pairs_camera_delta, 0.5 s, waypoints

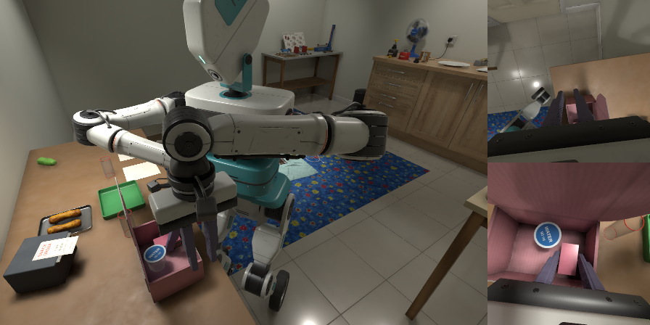R -229 232 749, -33 88 33, -51 -46 73, 47. L -78 180 474, 0 85 53, -86 27 -43, 26. Base. Camera 622, 1 -85 -53

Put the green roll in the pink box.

R: position x=-30 y=-83 z=-21 rotation rx=+5.4 ry=-8.3 rz=-3.4 | L: position x=+0 y=+0 z=+0 rotation rx=-0.2 ry=+0.2 rz=+0.2 | base forward=+0 left=+0 turn_left=+0.0
